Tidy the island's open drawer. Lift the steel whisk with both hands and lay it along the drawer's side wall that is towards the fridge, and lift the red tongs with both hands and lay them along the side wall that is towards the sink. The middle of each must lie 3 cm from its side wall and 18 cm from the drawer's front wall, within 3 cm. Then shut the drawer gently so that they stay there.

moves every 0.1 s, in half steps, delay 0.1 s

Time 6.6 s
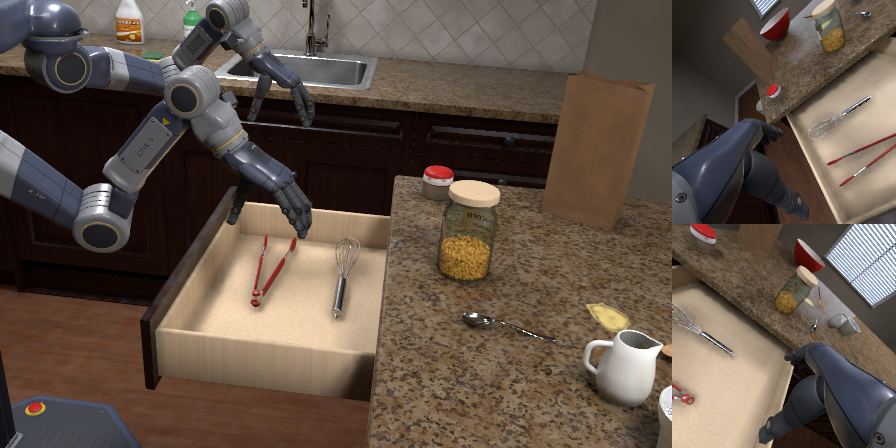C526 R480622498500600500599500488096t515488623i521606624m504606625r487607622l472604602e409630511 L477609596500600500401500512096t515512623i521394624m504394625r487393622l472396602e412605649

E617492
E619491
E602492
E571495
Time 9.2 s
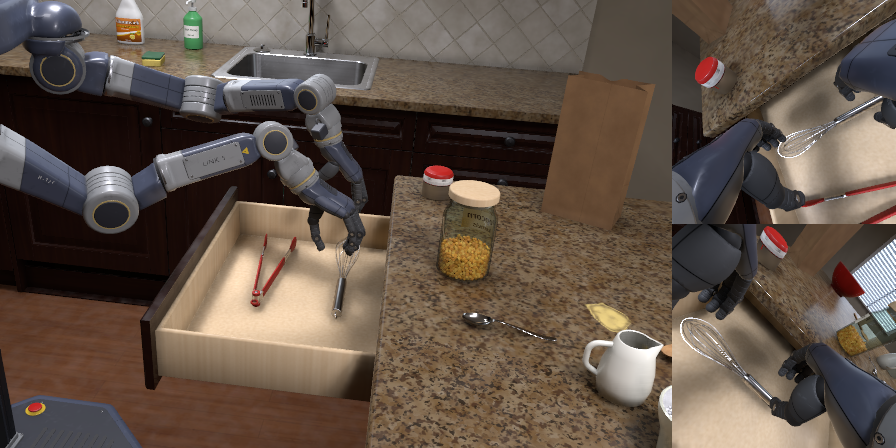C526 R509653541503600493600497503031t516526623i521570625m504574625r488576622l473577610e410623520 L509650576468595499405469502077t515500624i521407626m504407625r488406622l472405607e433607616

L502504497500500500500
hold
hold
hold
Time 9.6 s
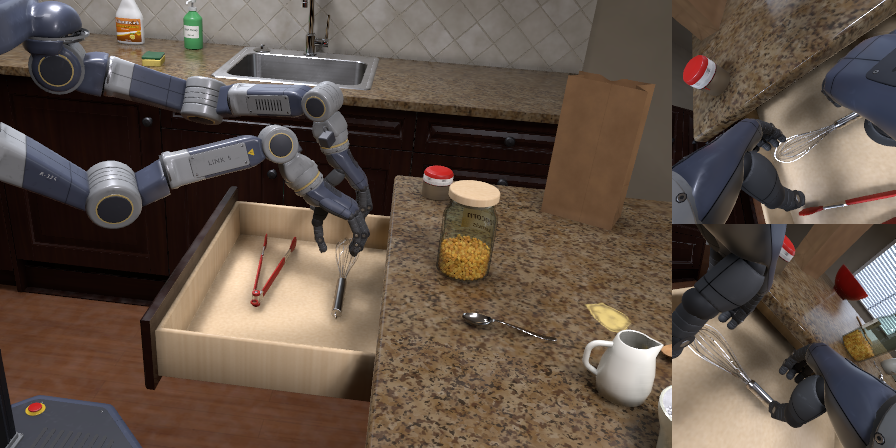C526 R511654543504600493600496504042t515519625i521575625m504576625r488576622l473577610e410623520 L510651575468595499405468502077t515500624i521407626m504407625r488406622l472405607e434607615

hold
R498498496 L497498498
L497496498
L497496498
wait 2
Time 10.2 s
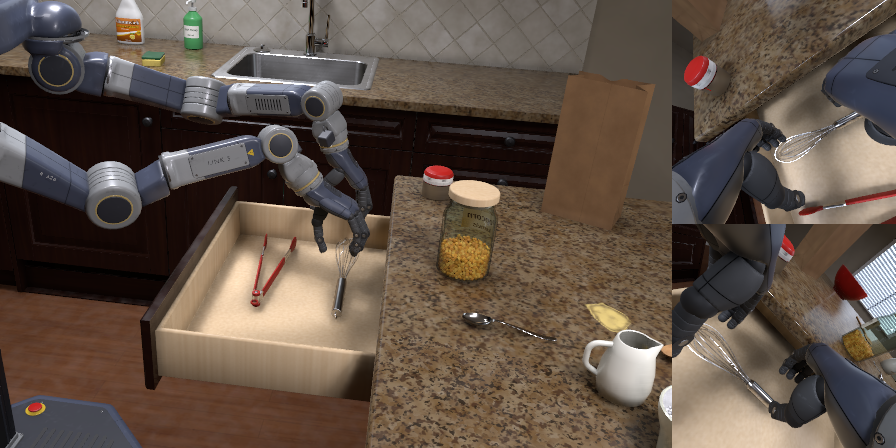C526 R511654542504600493600496504042t515518625i521576625m504576625r488576622l473577610e410623520 L510651575468595499405468502077t515500624i521407626m504407625r488406622l472405607e434607616

R505522496 L504524493
R512546496 L512550488
R512562496 L519566495
R508566495 L524566510
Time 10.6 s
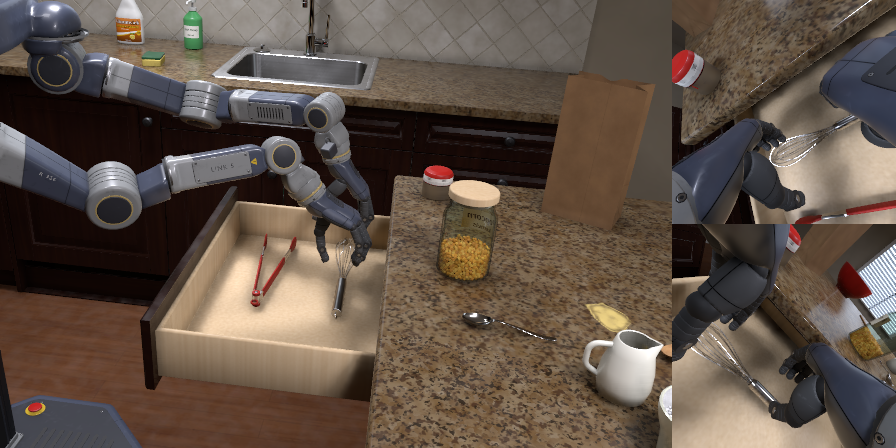C526 R513661542504600493600496504042t515518625i521576625m504576625r488576622l473577610e411623519 L512658574468595499405468502077t515500624i521407626m504407625r488406622l472405607e434608613

R502562497 L522560518501498498500
R499548497 L519548519
R497536498 L514536516
R497528498 L508524510
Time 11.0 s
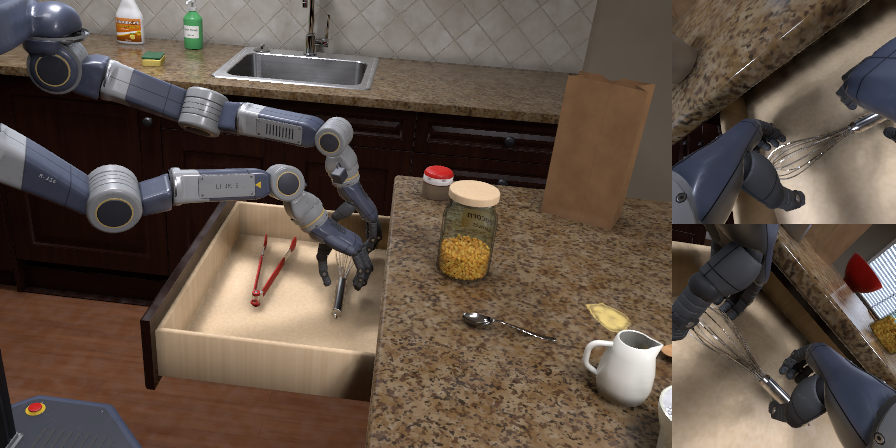C526 R514675542504600493600496504042t515518625i521576625m504576625r488576622l473577610e411624517 L518672578468595499405468501077t515500624i521407626m504407625r488406622l472405607e435611606

R497514498 L504512505
hold
hold
L496496500500500500500
R497498498
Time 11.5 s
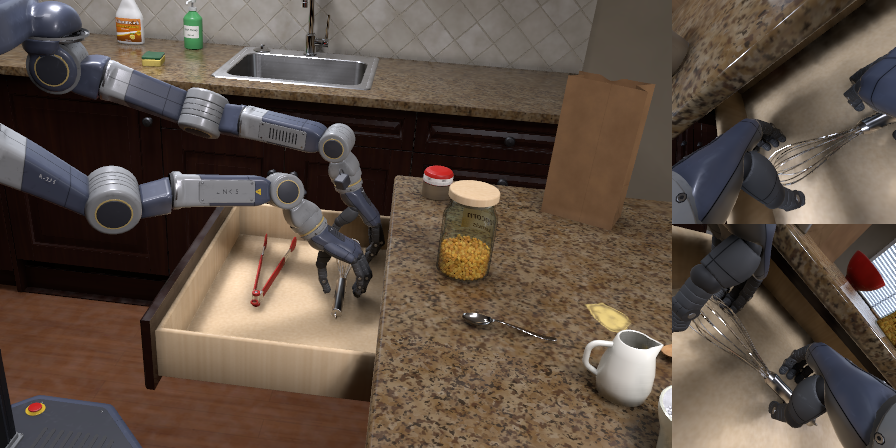C526 R514677542504600493600496504042t515518625i521576625m504576625r488576622l473577610e411624516 L519674579469595499405469501077t515500624i521407626m504407625r488406622l472405607e435611604

hold
hold
hold
L494498499
R497496498 L494496499
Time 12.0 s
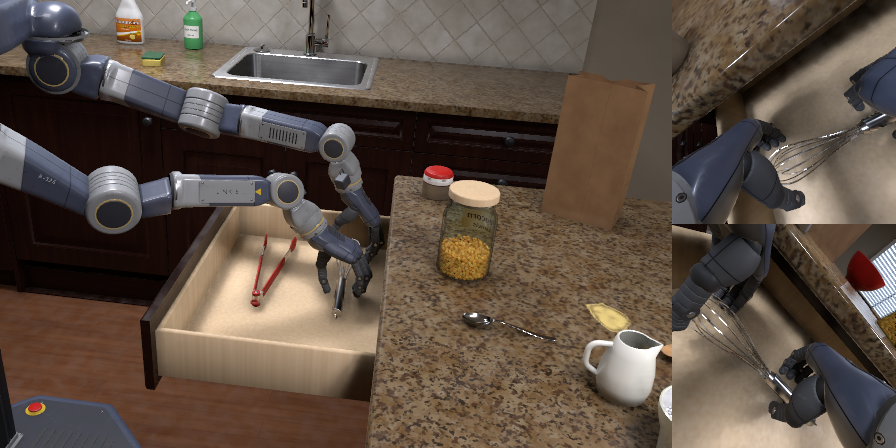C526 R514677542504600493600496504042t515518625i521576625m504576625r488576622l473577610e411624516 L518674579468595499405468501077t515500624i521407626m504407625r488406622l472405607e435611605

hold
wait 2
Rt500506500i500495500m500495500r500495500l500497500 Lt500491500i500508500m500508500r500509500l501506502
Lt500487500i500511500m500512500r500512500l501510502
Rr500495500 Lt500488500i500511500m500512500r500512500
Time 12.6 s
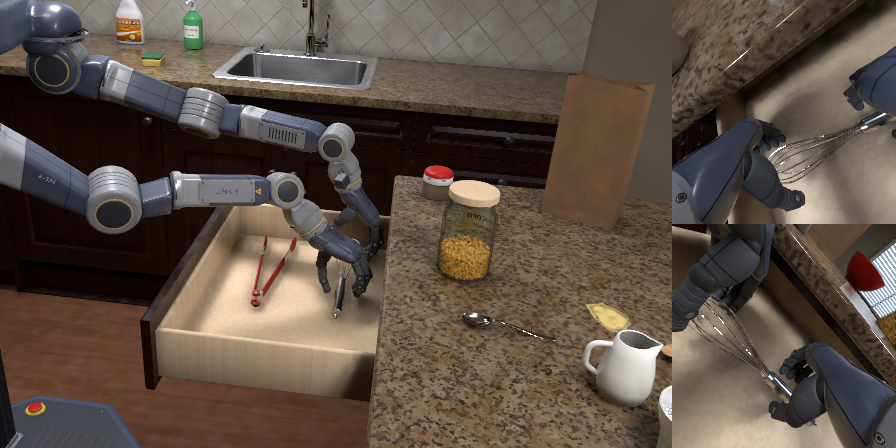C526 R514677542504600493600496504038t515521625i521573625m504574625r488574622l473576610e411624516 L518674579468595499405468501070t515496624i521411626m504411625r488410622l472408608e435611605

Rt500505500i500495500m500495500r500495500l500497500 Lt500489500i500511500m500512500r500512500l500513501
Rt500504500i500495500r500495500l500497500 Lt500490500i500512500m500512500r500512500l500512500
Rt500505500m500495500r500495500l500497500 Lt500490500i500512500m500512500r500512500l500512500
Rt500505500i500495500m500495500r500495500l500496500 Lt500499500i500501500m500500499r500504500l500505500
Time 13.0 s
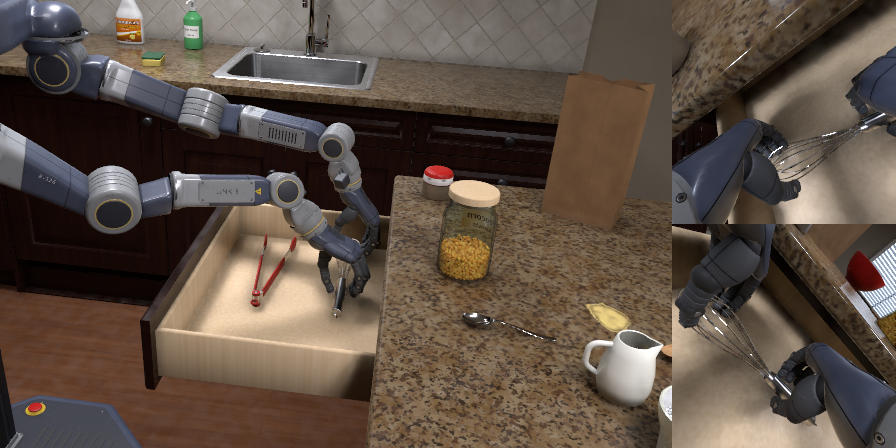C526 R514677542504600493600496504026t515527625i521567625m504568625r488567622l472572610e411624516 L518674579468595499405468501045t515485625i521423626m504425626r488426622l473424609e435611605

Rt500505500i500495500m500495500r500495500l500495500 Lt501490498i500502499m500499499
Rt500505500i500495500m500495500r500495500 Lt501481496i500505498m500500498l500499500
Rt500500499i500499500m500495500r500495500l500494499 Lt501479496i500509498m500503499r500502499
Rm500495500r500495500l500494499 Lt501480496i500513498m500508499l500501500
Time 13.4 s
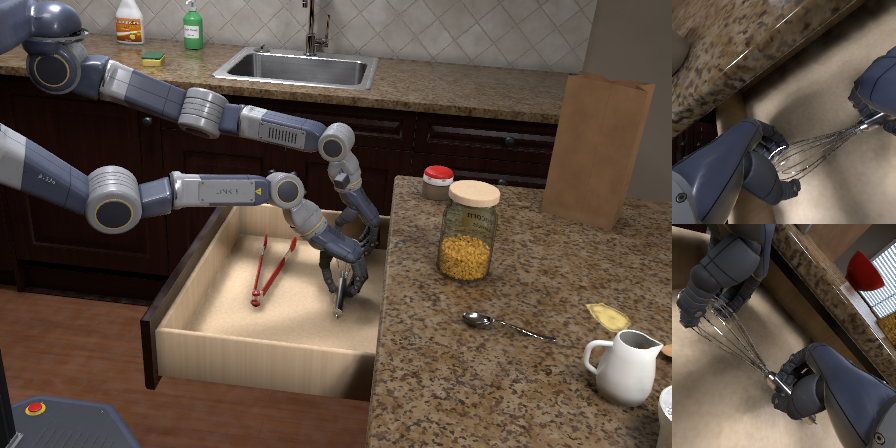C526 R514676542504600493600496504018t515531625i521564626m504562625r488561622l472567610e411624516 L518674579468595499405468501044t515483624i521423625m504424625r487427622l473426609e435611605

Rt501506499i500496499m500500499l500492500 Ll500502500
Rt501515497i500493498m500499499
Rt502522494i500489497m500498498 Li499512498
Rt502522492i499489496m500496498r500496499 Ll500501500
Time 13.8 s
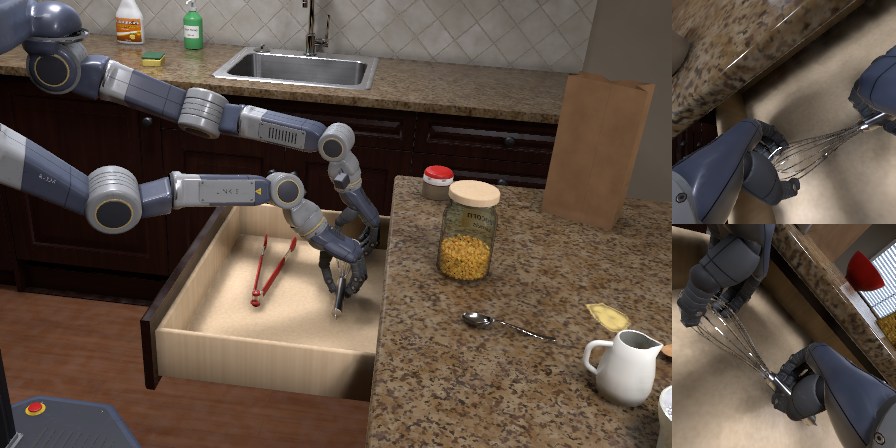C526 R514676542504600493600496504016t515531625i521563626m504562625r487558622l472559609e411624516 L518674579468595499405468502043t515483624i521423625m504425626r487427621l473428609e435611605

Rt502521493i499488496m500495498r500495498
Ri499487496
Rr501495498
hold
R495488497 L495488497
R494472494500498500500 L493472496500498500500
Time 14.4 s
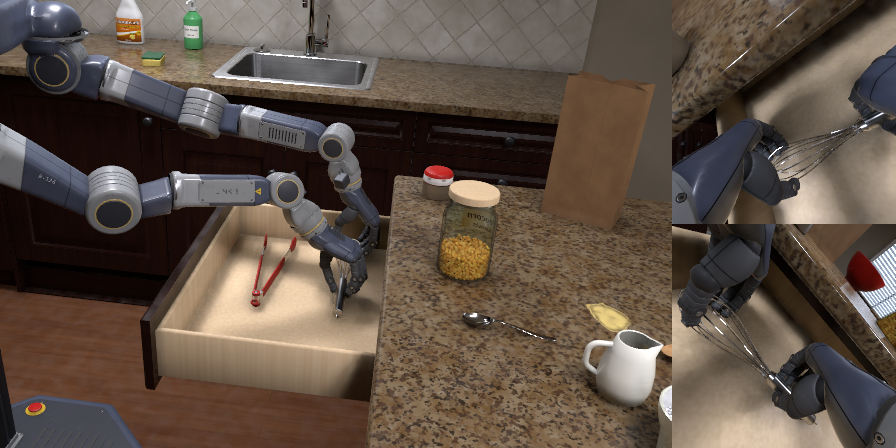C526 R514676542504600493600496504015t515532625i521563626m504561625r487558622l472559610e411624516 L518673579468595499405468502043t515483624i521423625m504425626r487427621l473429609e435611605

R495452485500494500500 L486452489500494500500e501484517
R493440473498486499500 L472438476500486500500
R490438459498480499500 L458438461500478500500
R486444447497474501500 L447446449500474500500
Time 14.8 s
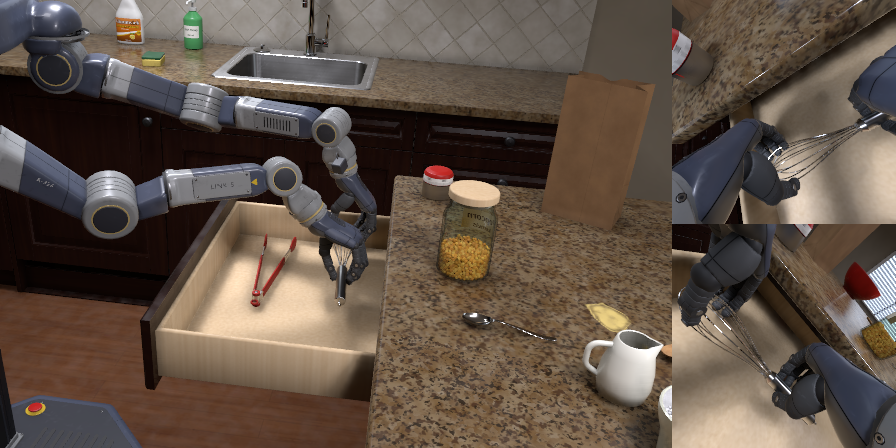C526 R513666538506600492599495512015t515532625i521563626m504561625r488558622l472559610e410626516 L515663575469595496405469495043t515483624i521423625m504425626r487427621l473429609e434609610

R487454441497470501500 L441456439500470500500
R487466436498468499500e502508478 L440466433502468501500
R486476438498468499500 L438474429501466503500
R486482438498468499500 L438482429499466502500e507502474
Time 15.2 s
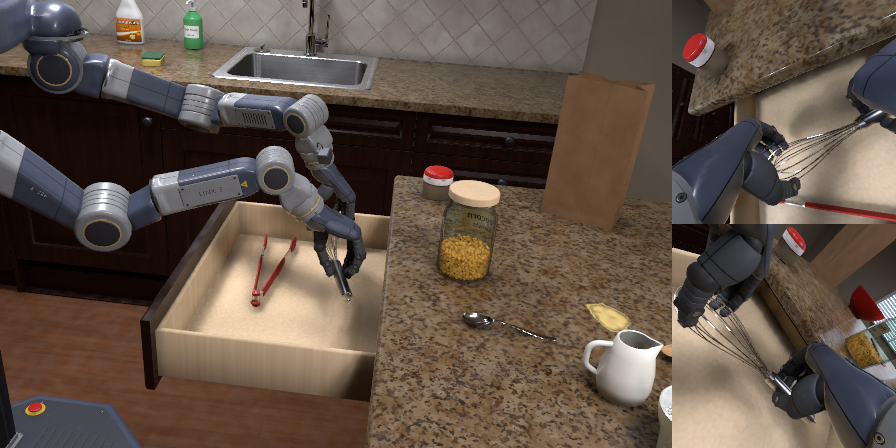C526 R510657525508599492594495534015t515532625i521562626m504561625r488558622l472559610e409630511 L502654562471595490409469473043t516483624i521423625m504425626r487428621l473429609e433610612

R485486440498466499500 L439488428499468502500t499480496
R486490442497466498500 L440490426499468502500
R486494442497468498500 L442496422499468502500
R485500444498470499500 L443500421500468500500
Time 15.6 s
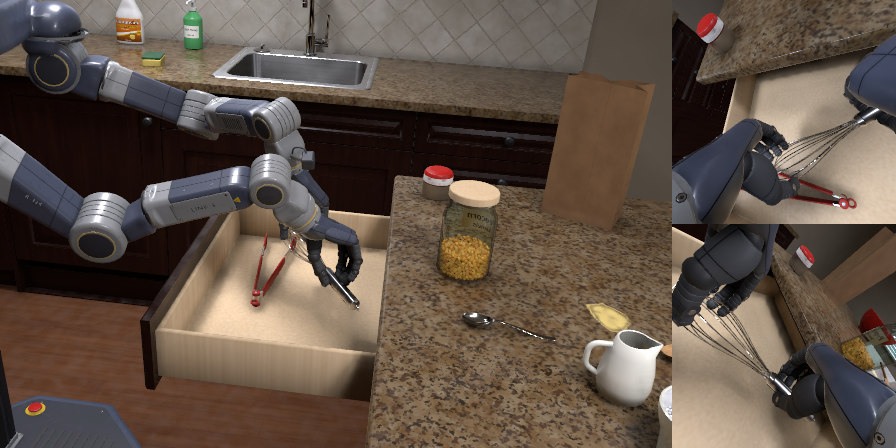C526 R507655511512599492580495559015t514532625i521562625m504561625r488558622l472559610e410632503 L488652543475595481420468449042t515482624i521423625m504426625r487429621l473429609e435612602

R486504447498470499500 L445504422502468501500e504502437
R485508448498470499500 L446508420501470503500e501498433
R484512450498470499500 L450512420499470502500
R482518452498470499500i499490497 L450518420500470500500
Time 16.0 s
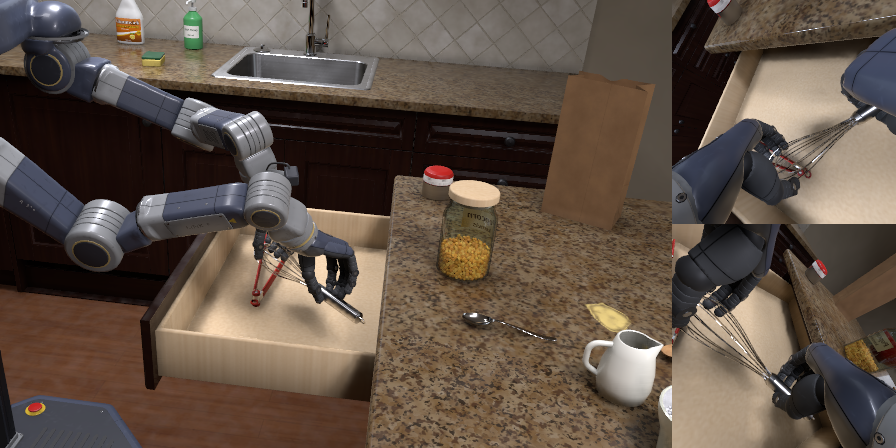C526 R504657500514599494564495577015t514532625i521561625m504561625r488558622l472559610e412631496 L477654525480595476435468431042t516482624i521423625m504426625r487429621l473429609e435613587

R483524455498470499500 L452524421500470500500
R485530456499472497500 L456530422500472500500
R484536460499474497500 L462536428500474500500t498481496i500513498
R486542466498478499500 L467542438498478499500
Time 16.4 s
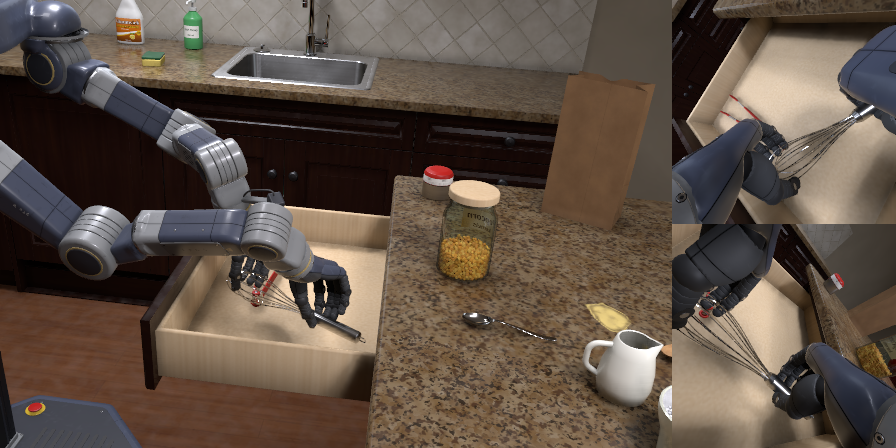C526 R501664490517598497546495589015t514532625i521561625m504561625r488558622l472559610e412631489 L468661508485595472452469418042t516482624i521423625m504426626r487429621l473429609e430615571

R490544475498484499500 L475544452498484499500e480502453
R493546484498490499500 L482546468500490500500e482500464
R495542492498494499500 L490540482500494500500
R499532497 L495534492498496499500
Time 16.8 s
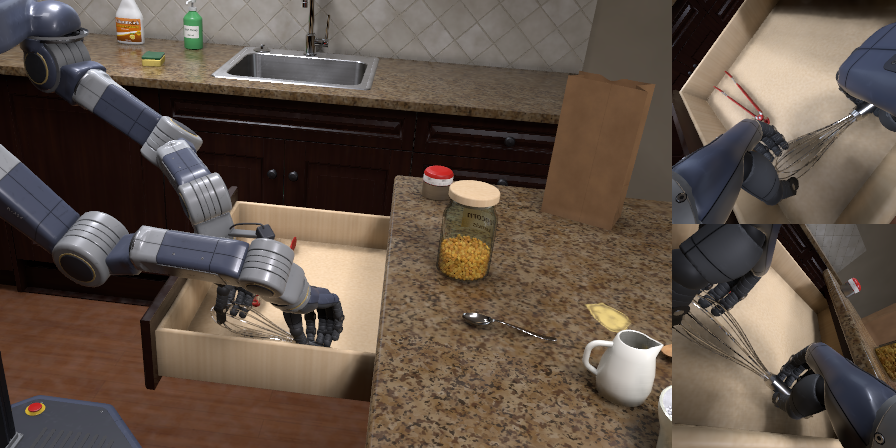C526 R499674485518598498536496593015t514532625i521561625m504561625r488558622l472559610e412631485 L465670500489595471460469414042t514481624i521423625m504426625r487430621l473429609e426615562

R500520500500500500500 L498522499
R499508502
R499500502 L499500502
hold
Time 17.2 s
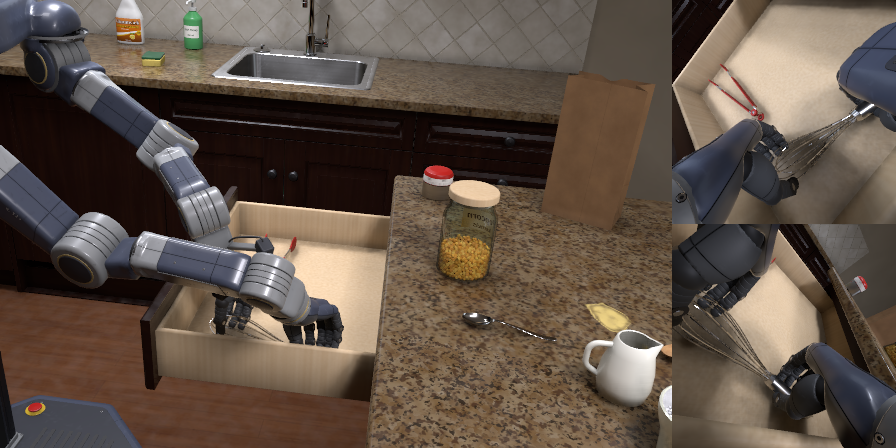C526 R499676485518598498536495593015t514531625i521561625m504561625r488558622l472559610e412631484 L465674499489595471461469413042t514481624i521423625m504426626r487430621l473429609e425616561

Lt501482497r500501500
Rt501511497i500495499m500498500r500498499
Rt500499500i500499500m500499500r500499500
Rt500499500i500502500m500502500r500502500l500502500
Rt500498500i500503500m500503500r500503500l500503500
Rt500497500i500504500m500505500r500505500l500505500
Rt500492499i500508500m500508500r500508500l501509500
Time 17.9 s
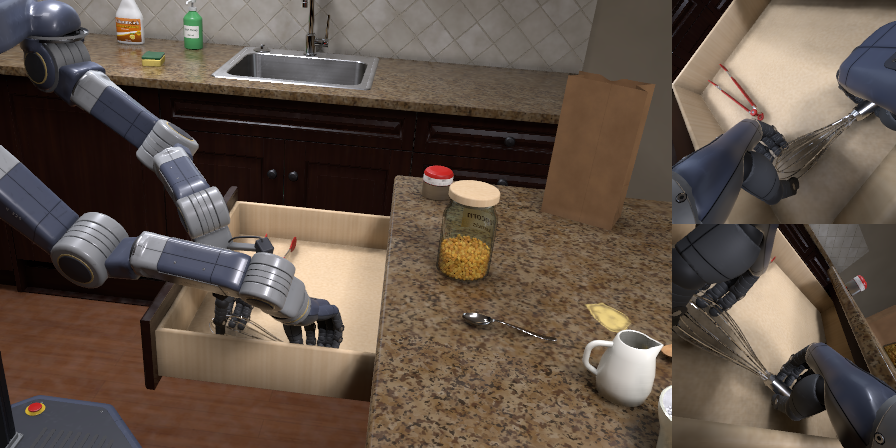C526 R500677485518598498536495593021t514528625i521564626m504564625r487561622l472562610e412631484 L465674499489595470460469414042t514482624i521423625m504426625r487430621l473429609e425616561

Rt500493499i500506500m500506500r500510500l500509500
Rt501496500l500509500
Rt501500500
hold
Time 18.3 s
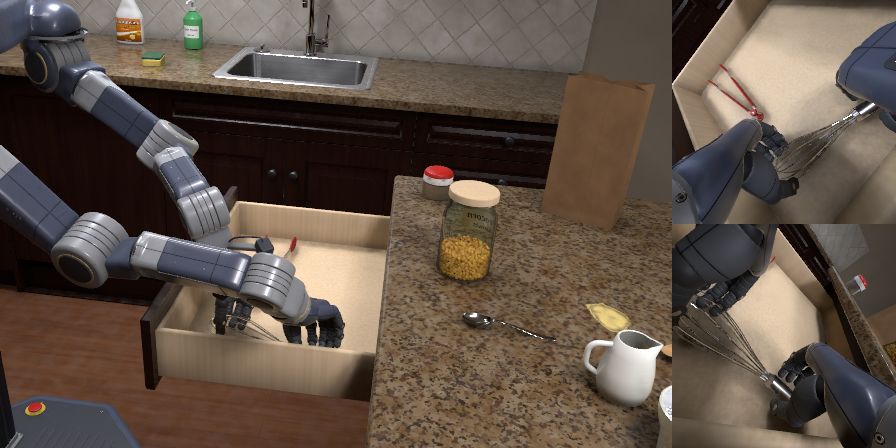C526 R500677485518598498536495593033t515522625i521570626m504570625r487570622l472572610e412631484 L465674499489595470460469414042t514482624i521423625m504426625r487430621l473429609e425616561

hold
Lt502482497m500506498r500501500
R496484502504498498500
R497458505508498495500
R498432503516500493500
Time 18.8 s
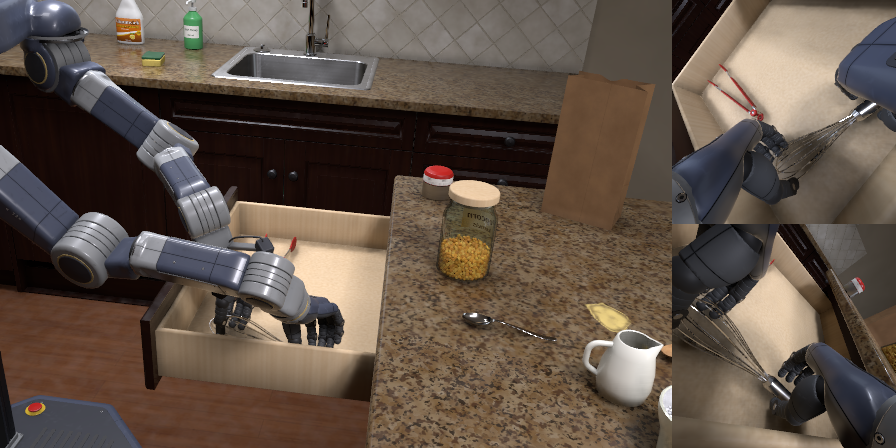C526 R500673485520598501536492593032t515523624i521570626m504570625r487571622l472573610e412631484 L465674499489595470460469414042t514482624i521423625m504427625r487431621l473429609e425616561

R497416501523498488500
R502414485526498488500 L496498495497496501500
R507424469522500490500 L492498483495490501500
R510438461519502493500 L489498472493484503500t503481496r500501500
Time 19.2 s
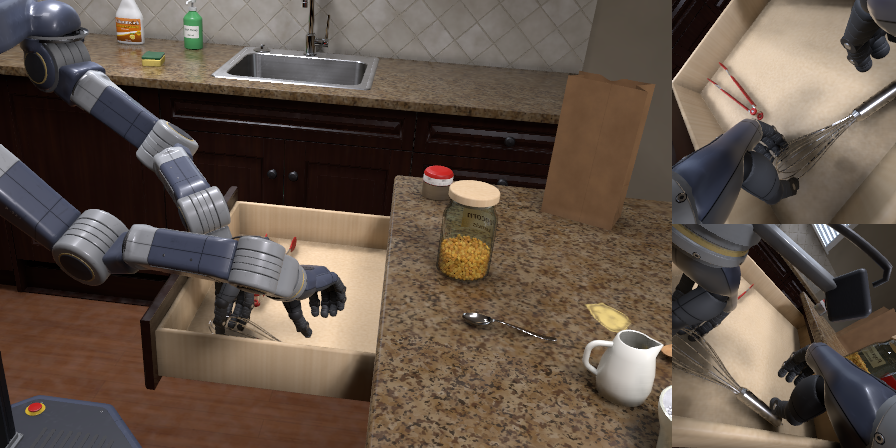C526 R500657484527595516534475591032t515523624i521570626m504570625r487571622l472573610e413629483 L464674498489594469462467413042t514482624i521423625m504427625r487431621l473429609e425616561

R510450461516502493500 L488496469491480504500
R508466472 L488496474489482503500
R503484488504500498500 L489498479489486503500
L493498484491488504500
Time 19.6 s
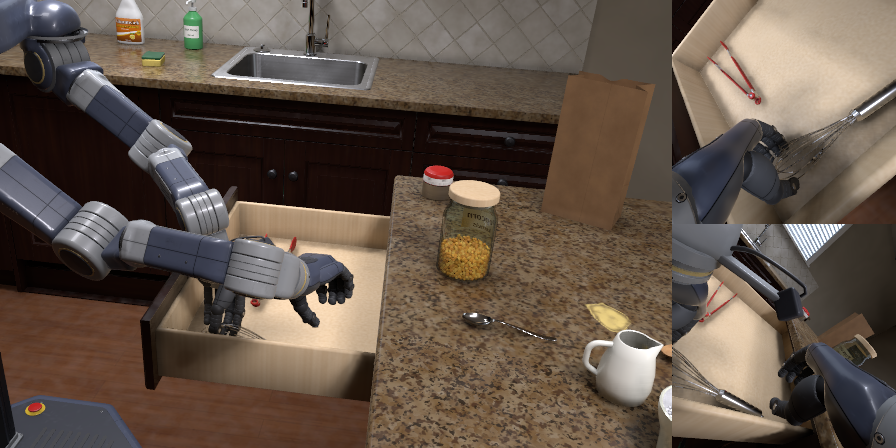C526 R503648477531592525533465588032t515523624i521570626m504570625r487571622l472573610e417622476 L462673491492591460476459412042t515482624i521423625m504427625r487431621l473429609e423615556

L496496491492492502500
L497496493495496501500
L498498499497498501500
hold
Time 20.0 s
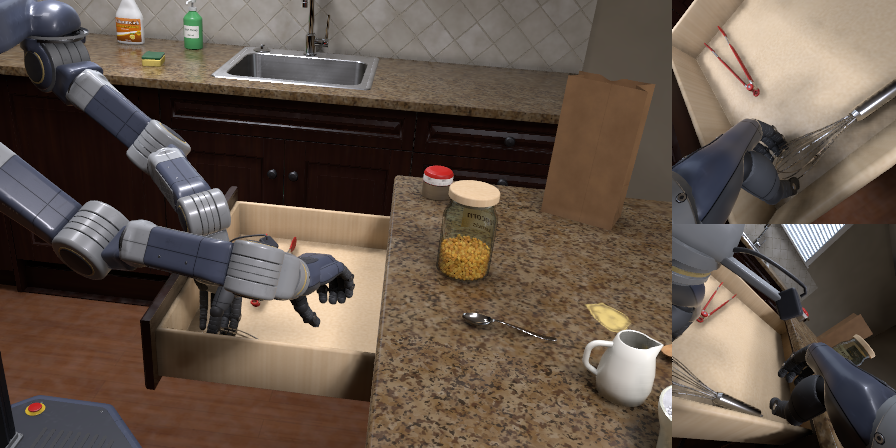C526 R503648477531592525533465588032t515523624i521570626m504570625r487571622l472573610e417622476 L462673489492590456480456413042t515482624i521423625m504427625r487431621l473429609e423615555

hold
R498498503
hold
R497498505 L498500503
R499500506 L499500506
R499500506
hold
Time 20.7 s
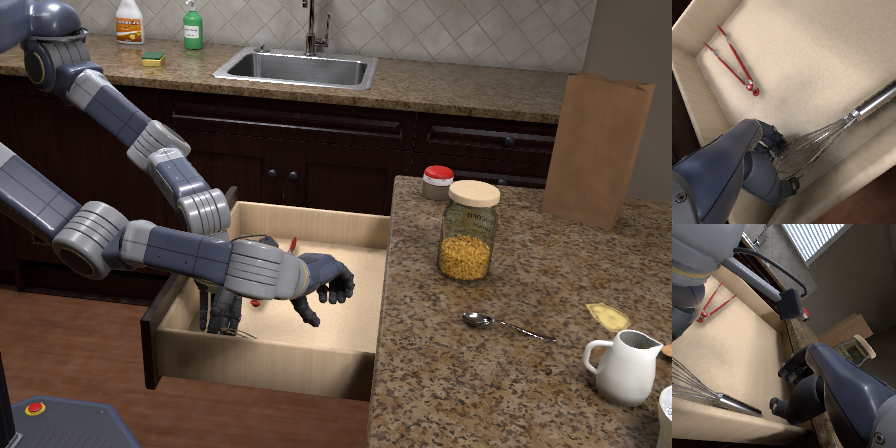C526 R503648477531592525533465588032t515523624i521570626m504570625r487571622l472573610e417622477 L462673489492590456480456413042t515482624i521423625m504427625r487431621l473429609e423615556

hold
Lt503482496i499513498m501505498r500501500
Lt501491499i500506499m500502499
Lt500501500i500499500m499500500r500499500
Lt500502500i500498500m500498500r500498500l500498500
L498498503t500503500i500497500m500497500r500496500l500496500
Lt500503500i500496500m500496500r500495500l500495500
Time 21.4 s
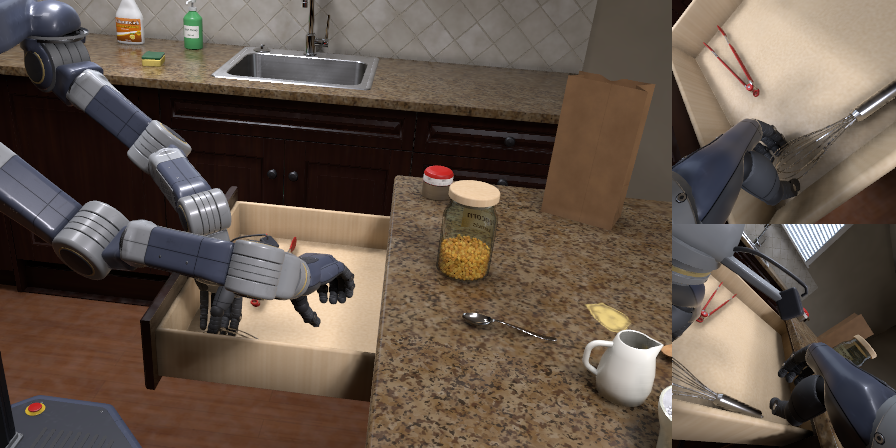C526 R503648477531592525533465588032t515523624i521570626m504570625r487571622l472573610e417622477 L462673489492590456480456413046t515484624i521421625m504425625r487429621l473427609e423615556

Lt500508500i500492500m500491500r500486500l500486500
Lt500510500i500491500m500488500r500485500l500485500
Li500494500r500487500l500488499
Li500498500
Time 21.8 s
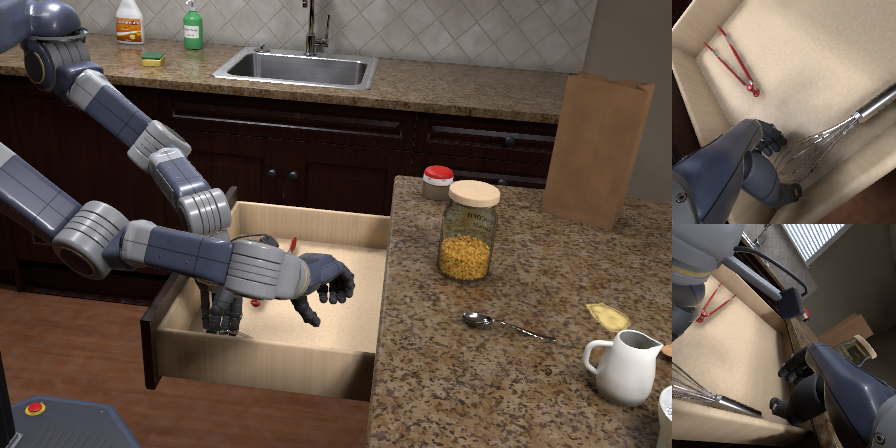C526 R503648477531592525533465588032t515523624i521570626m504570625r487571622l472573610e417622477 L462673489492590456480456413063t515492624i521412626m504415625r487415621l472412609e423615556

Ll500498500
Ll500499500
L498498503
L498488511
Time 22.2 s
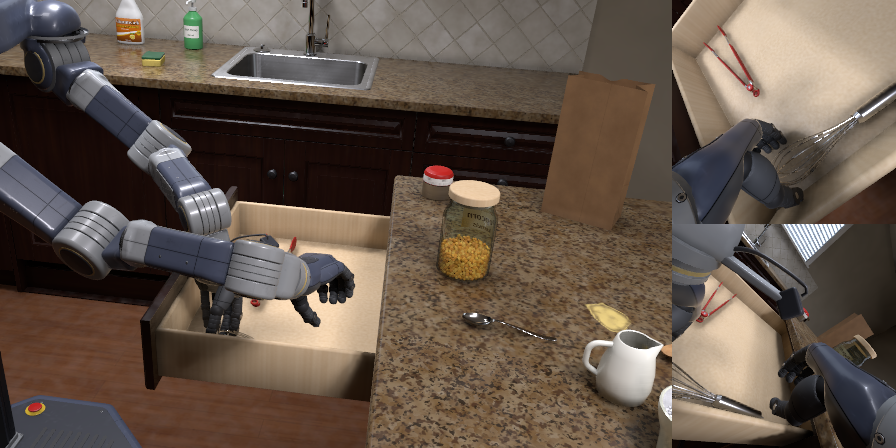C526 R503648477531592525533465588032t515523624i521570626m504570625r487571622l472573610e417622477 L462673489492590456480456413068t515495624i521412626m504412625r487412621l472410609e423615556

L501472522498500499500
L502452532495500497500
L504438540491500495500e526506558
L503432544487502494500
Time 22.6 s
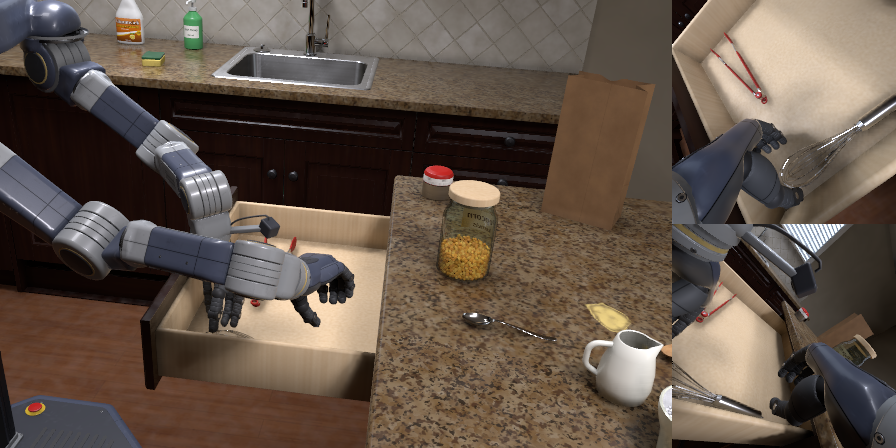C526 R503648477531592525533465588032t515523624i521570626m504570625r487571622l472573610e417622477 L463664495495588453479453414068t515495624i521412626m504412625r487412621l472410609e427617565

L502432546485502493500
L503438542485502493500
L501446536487502494500
L500462523
